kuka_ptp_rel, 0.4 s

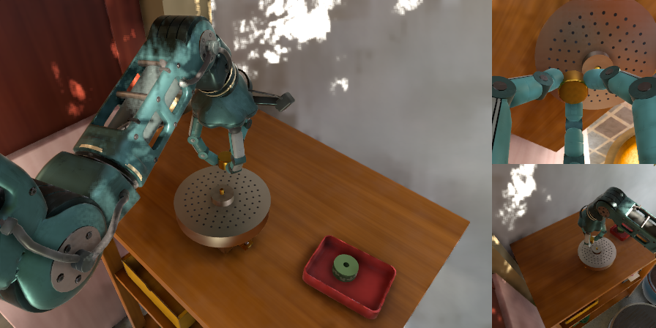R joints -18 13 96 -9 -69 -166, 503 117 150, 0 0 -100, -100 -7 0, 24, tips 0 -21 152, 17 10 151, -18 10 152. Torso joints 841. Camera 152 -213 583, 57 46 -68, 64 -77 0

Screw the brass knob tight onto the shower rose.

PTP_REL {A1 0.80, A2 -5.38, A3 2.62, A4 1.04, A5 3.15, A6 -1.70}
GRIP(9.2)
